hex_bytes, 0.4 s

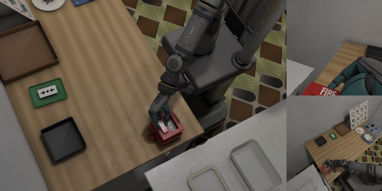R 179 1151 445, 30 77 -56, -88 -1 -48, 6, tips 12 26 104, 13 52 105, 6 37 53. Base. Camera 1232, 9 90 43, 100 -10 0

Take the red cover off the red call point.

87297E7957F07FC842FFF7F97898657EB862864800800800800800800
